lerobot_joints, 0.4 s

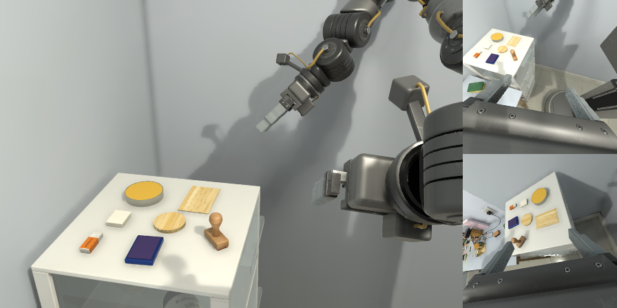R joints 23 112 -52 143 -13 -30 -42, 398 -474 185, 73 2 -68, -30 -89 -35, 110. L joints 90 37 -71 131 -53 10 -93, 389 20 284, -7 -77 -63, -97 21 -14, 110. Torso joints 786. Camera 611 410 550, -14 -89 -43, -99 16 -1
{"right_j1.pos": 23.2, "right_j2.pos": 112.4, "right_j3.pos": -51.8, "right_j4.pos": 142.6, "right_j5.pos": -13.2, "right_j6.pos": -29.9, "right_j7.pos": -42.0, "right_grip.pos": 100, "left_j1.pos": 89.8, "left_j2.pos": 37.4, "left_j3.pos": -71.0, "left_j4.pos": 131.5, "left_j5.pos": -52.8, "left_j6.pos": 10.0, "left_j7.pos": -92.8, "left_grip.pos": 100, "t1.pos": 786.0}

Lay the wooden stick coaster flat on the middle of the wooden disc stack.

{"right_j1.pos": 22.6, "right_j2.pos": 111.4, "right_j3.pos": -50.1, "right_j4.pos": 141.0, "right_j5.pos": -14.6, "right_j6.pos": -28.0, "right_j7.pos": -43.2, "right_grip.pos": 100, "left_j1.pos": 89.8, "left_j2.pos": 37.3, "left_j3.pos": -71.0, "left_j4.pos": 131.3, "left_j5.pos": -52.8, "left_j6.pos": 10.0, "left_j7.pos": -92.8, "left_grip.pos": 100, "t1.pos": 786.0}
